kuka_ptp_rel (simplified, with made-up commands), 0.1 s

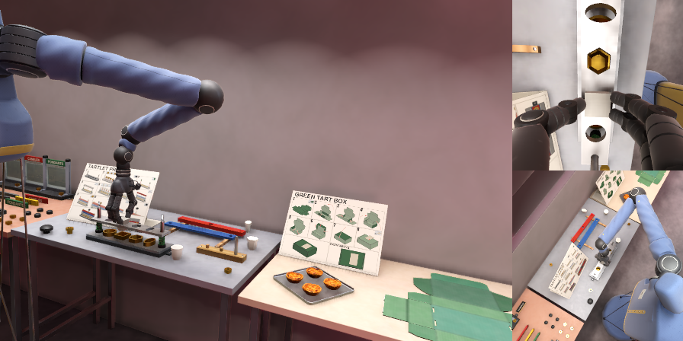R joints 77 60 -113 128 -66 -26 -15, 465 -324 917, -1 0 -100, -98 18 1, 37, tips 0 -30 176, 15 29 178, -15 29 178. Torso joints 925. Base. Camera -900 -1172 1419, 96 20 -17, 22 -97 7

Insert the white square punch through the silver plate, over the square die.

PTP_REL {A1 -0.20, A2 0.00, A3 -0.02, A4 -0.25, A5 0.23, A6 -0.08, A7 -0.30}
GRIP(22.0)
